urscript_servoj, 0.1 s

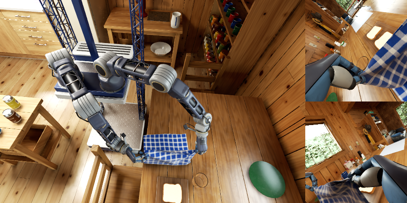R joints -41 87 6 83 -24 -82 80, 586 393 212, -19 98 -4, 97 19 15, 0, tips 9 38 104, 18 39 105, 3 47 107, -11 38 102. L joints 61 70 -13 71 -100 -44 63, 531 687 206, 5 1 -100, -98 -18 -6, 0, tips 13 -31 104, 18 -43 106, 4 -41 106, -10 -38 102. Torso joints 717. Camera 866 434 1116, -59 -3 -81, -9 100 2
servoj([-0.7090, 1.5212, 0.1059, 1.4496, -0.4166, -1.4364, 1.3942]) # right
rq_move(255) # right
set_thumb([0.009, 0.038, 0.104]) # right
set_index([0.018, 0.039, 0.105]) # right
set_middle([0.003, 0.047, 0.107]) # right
set_ring([-0.011, 0.038, 0.102]) # right
servoj([1.0723, 1.2187, -0.2233, 1.2420, -1.7477, -0.7627, 1.0972]) # left
rq_move(255) # left
set_thumb([0.013, -0.031, 0.104]) # left
set_index([0.018, -0.043, 0.106]) # left
set_middle([0.004, -0.041, 0.106]) # left
set_ring([-0.010, -0.038, 0.102]) # left
set_torso([0.717])

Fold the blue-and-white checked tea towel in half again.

servoj([-0.7442, 1.5770, 0.0855, 1.4401, -0.3998, -1.5093, 1.3075]) # right
set_thumb([0.019, 0.077, 0.076]) # right
set_index([0.015, 0.016, 0.090]) # right
set_middle([0.004, 0.029, 0.097]) # right
servoj([1.1308, 1.2393, -0.1824, 1.2898, -1.6812, -0.7592, 0.9541]) # left
set_thumb([0.019, -0.072, 0.078]) # left
set_index([0.014, -0.015, 0.089]) # left
set_middle([0.005, -0.027, 0.097]) # left
